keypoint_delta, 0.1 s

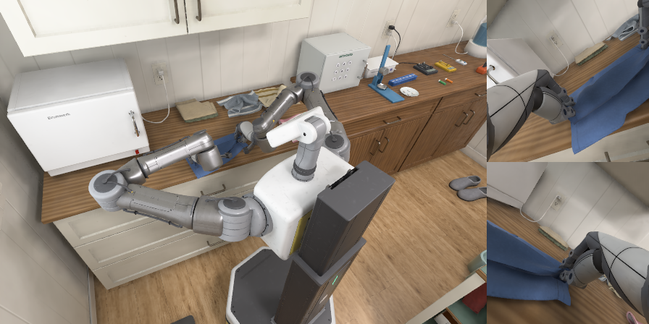R -1 881 1044, -28 85 45, -45 -53 72, 0, tips 16 38 134, 26 52 135, 9 55 137, -11 51 132. L -173 872 877, -17 94 28, 50 33 -80, 0, tips 17 -41 134, 27 -53 135, 8 -52 135, -11 -51 131. Base. Camera 1375, 2 71 71, 100 -3 0

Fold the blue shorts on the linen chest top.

R496497505t504535484i493480490m496486493r500500500 L497497505493498509494497509t505464483i492520490m497510494r500500500
